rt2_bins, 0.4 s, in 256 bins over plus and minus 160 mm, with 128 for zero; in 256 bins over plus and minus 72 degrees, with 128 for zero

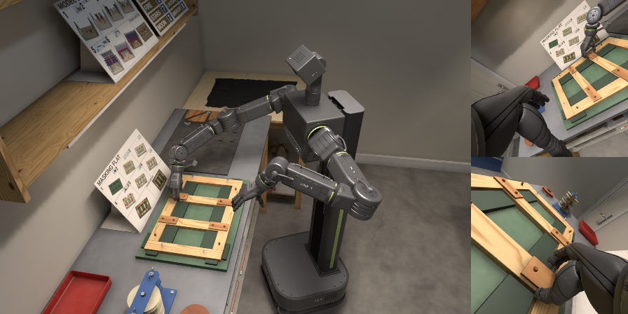R 655 -51 50, 0 -1 -100, 43 90 -1, 33, tips 13 14 104, 20 60 105, 5 60 105, -8 35 47, -18 35 43. L 421 332 284, 0 0 -100, -96 26 0, 81, tips 13 10 103, 18 -89 104, 3 -90 105, -11 -90 102, -24 -88 86. Base. Camera 677 1287 1243, -18 -78 -60, -97 24 -3

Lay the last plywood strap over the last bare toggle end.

0 128 128 128 128 128 128 139 127 114 130 129 136 129 128 135 130 128 128 128 128 128 128 128 128 128 128 128 128 0 128 128 128 128 128 128 128 128 128 128 128 128 128 128 128 128 128 128
